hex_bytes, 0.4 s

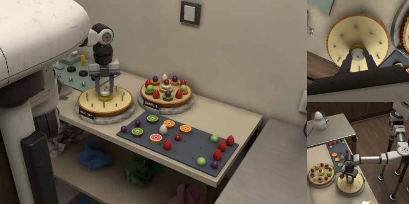R -169 646 1167, 0 100 0, 98 0 21, 38. Base. Camera 729, 1 51 86, 100 -3 0

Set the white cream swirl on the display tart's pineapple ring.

8047FE8488008008008F9800800800
